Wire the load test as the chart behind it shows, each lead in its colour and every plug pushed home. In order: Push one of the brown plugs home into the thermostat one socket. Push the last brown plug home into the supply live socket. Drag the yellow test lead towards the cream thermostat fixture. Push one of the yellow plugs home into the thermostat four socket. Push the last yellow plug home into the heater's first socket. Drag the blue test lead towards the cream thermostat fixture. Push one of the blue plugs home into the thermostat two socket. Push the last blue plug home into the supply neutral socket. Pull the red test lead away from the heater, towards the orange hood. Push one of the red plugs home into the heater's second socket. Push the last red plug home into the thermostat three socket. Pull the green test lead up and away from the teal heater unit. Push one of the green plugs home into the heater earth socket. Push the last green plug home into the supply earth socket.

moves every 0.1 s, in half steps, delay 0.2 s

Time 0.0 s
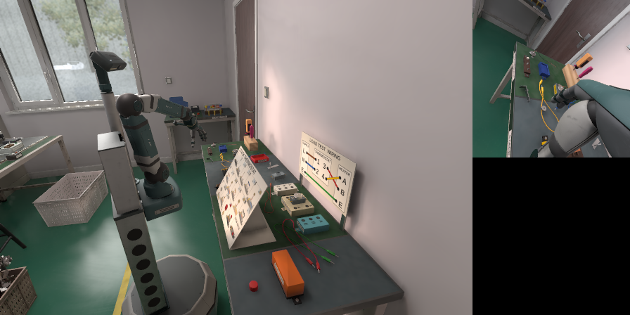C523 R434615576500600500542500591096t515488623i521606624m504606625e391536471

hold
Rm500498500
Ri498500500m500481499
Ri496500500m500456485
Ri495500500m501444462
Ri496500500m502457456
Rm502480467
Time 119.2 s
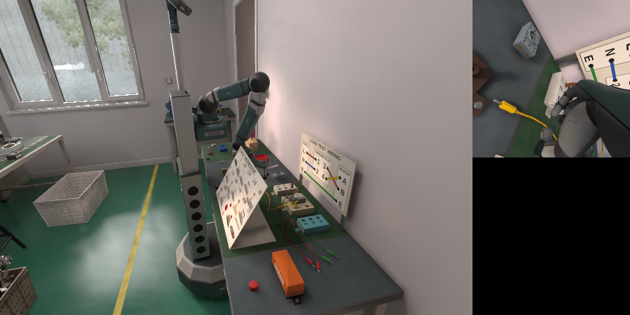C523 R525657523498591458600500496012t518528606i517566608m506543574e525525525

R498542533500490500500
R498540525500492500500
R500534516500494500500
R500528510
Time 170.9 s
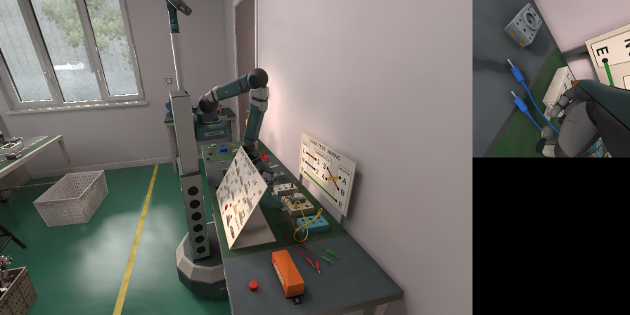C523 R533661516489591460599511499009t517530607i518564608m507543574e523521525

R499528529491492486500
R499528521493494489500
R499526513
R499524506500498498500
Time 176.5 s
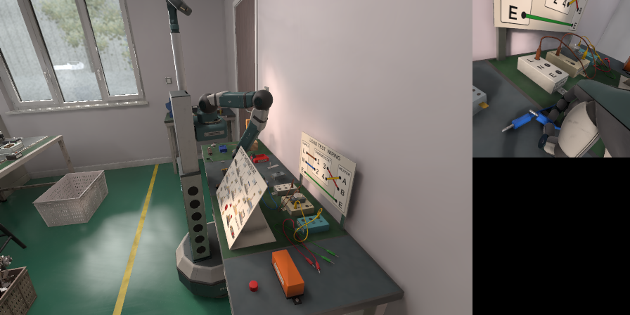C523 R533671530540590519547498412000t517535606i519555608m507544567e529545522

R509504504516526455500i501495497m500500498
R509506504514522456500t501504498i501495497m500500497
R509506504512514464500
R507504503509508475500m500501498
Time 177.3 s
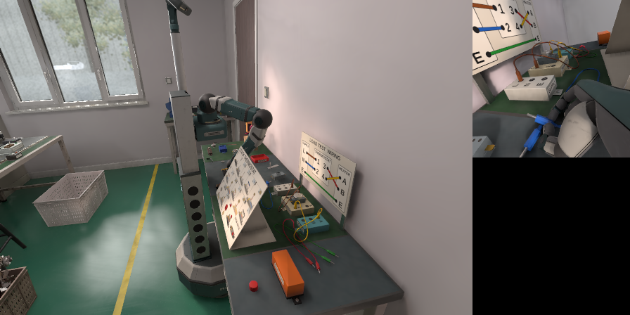C523 R537670531580557517521500402001t518534606i519555608m507545563e529569525

R504468499t501509496i501491495m500499501
R511450493492494508500m500499500
R517442486479488517500t500505498i501494497
R527452475468480528500t500504498m500501499
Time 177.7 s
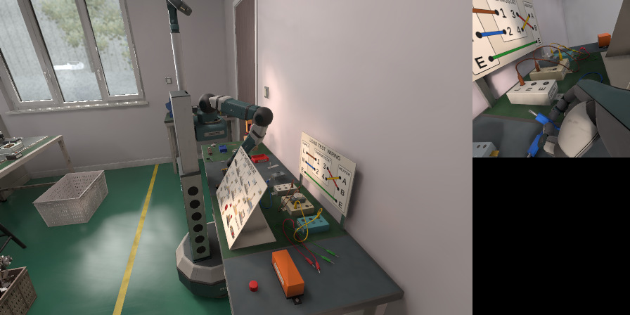C523 R537666531580558517521499402000t518535606i519555608m507545563e530566525

R535464467459472536500
R543468465454466540500
R545468465454464540500
R545468465454462540500
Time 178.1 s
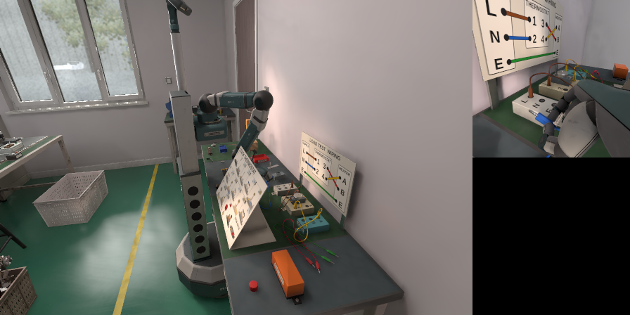C523 R543657525562578512540482410000t518535606i519555608m507545563e529546523

R543468463454460540500
R540470462453460536500
R536472459452460534500
R527476457450460532500
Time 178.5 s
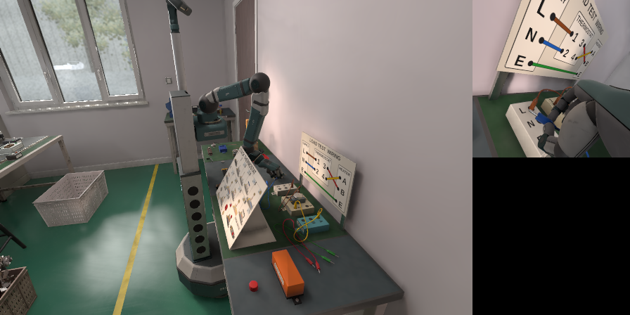C523 R551651516535594495570471435000t518535606i519555608m507545563e525526525

R520480454448460531500
R511484450445462529500t500505497
R504484448445464527500t501507497i502492496
R498488447443464528500t501508496i502491495
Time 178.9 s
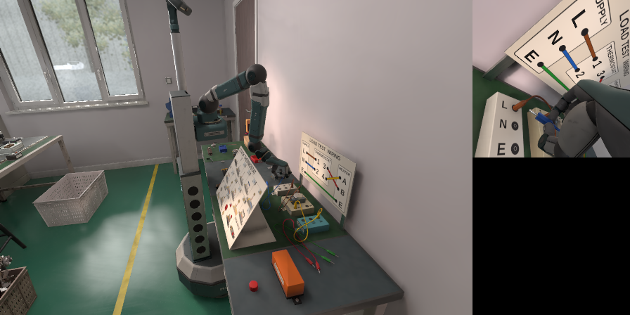C523 R556646505518593467591472470000t518535606i519555608m507545563e521517527

R496492449443466528500t501509496i502490494
R493496454446470525500t501510495i501490493
R493502461452474522500i501489493
R497516468465482516500t501509495i500491494
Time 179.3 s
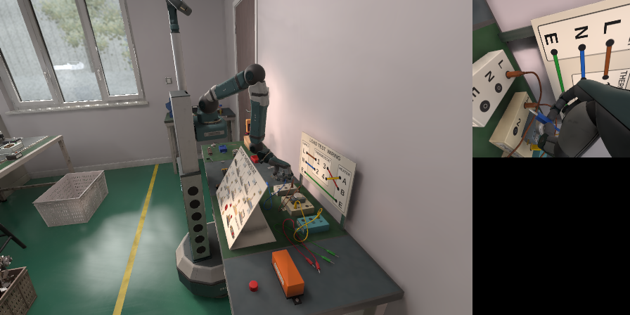C523 R556643493513575436599486504000t518535606i520554609m507545563e519516524

R500530475478488513500t500505497i499494496
R504534483488494509500t500504498i500495497
R504532489493496504500
R501518496
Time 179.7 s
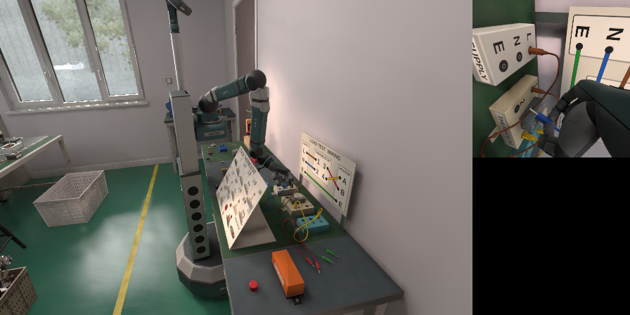C523 R555647486513560421598501518000t518535606i519554608m507545563e520522520

hold
R500500500500500500500
hold
hold
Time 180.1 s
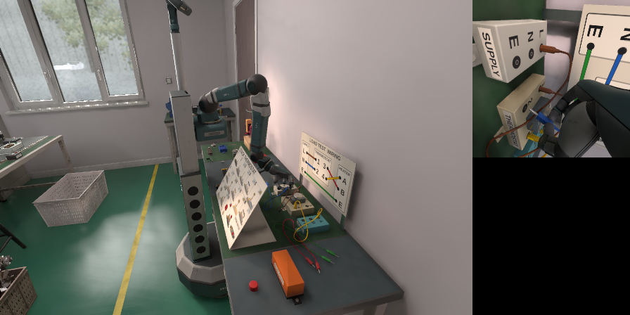C523 R556650485514559420598502518000t518535606i519555609m507545563e521527519

hold
hold
hold
hold
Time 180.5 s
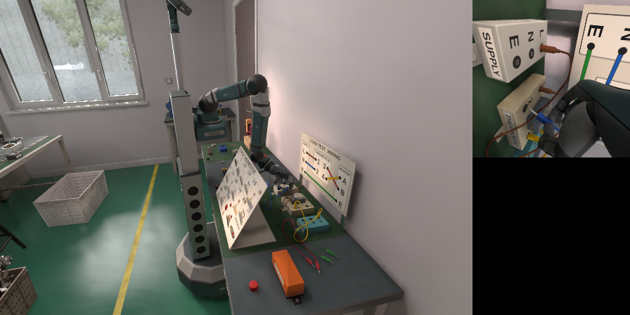C523 R556650485514559420598502518000t518535606i519555609m507545563e521527519

hold
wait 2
R501508498498500499500
R504516493493498497500
R510516489493498497500
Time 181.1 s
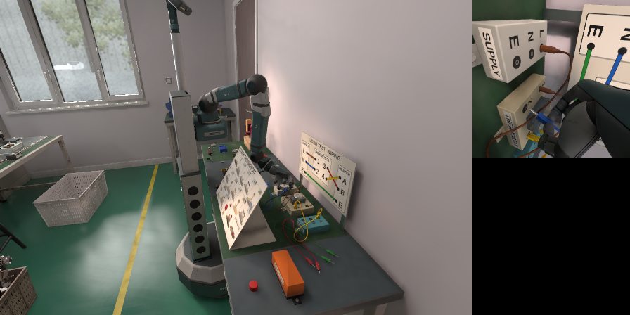C523 R556650485514559420598502518000t518535606i519555609m507545563e521527519

R515510486495500497500
R515504486
R516500488
R509498494
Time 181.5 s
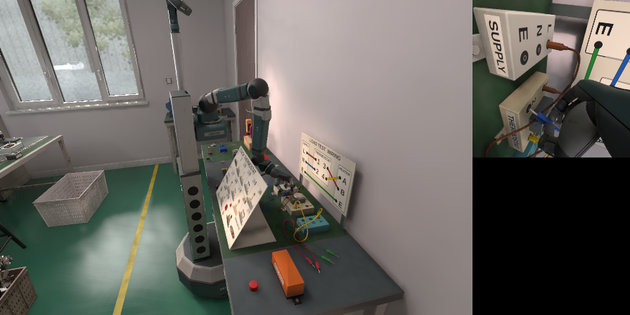C523 R558653483515555418598501519000t518535606i519555609m507545563e522532518

R503500497
hold
R500500500
hold
